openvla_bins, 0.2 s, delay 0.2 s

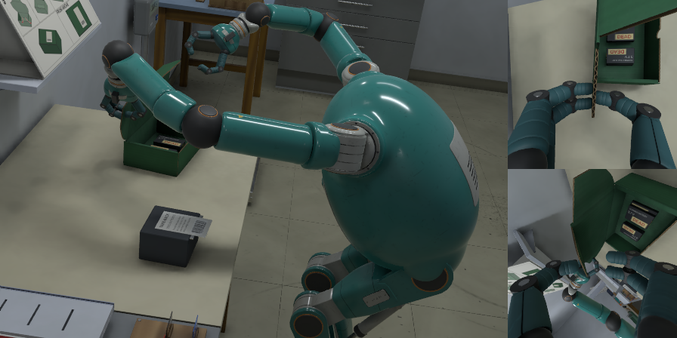R -169 -303 2099, -77 61 -18, 57 79 22, 35, tips 0 -27 130, 12 25 130, -12 25 131. L -336 -138 1931, -8 54 84, 94 32 -12, 0, tips 0 9 129, 12 -6 130, -12 -6 130. Base. Camera 972, 11 -88 -46

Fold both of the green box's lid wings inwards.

108 130 148 125 155 95 70 128 128 128 128 128 128 128 128 128 128 128 128 128 128 128 0 128 128 128 128 128 128 128 128 128 128 128 128
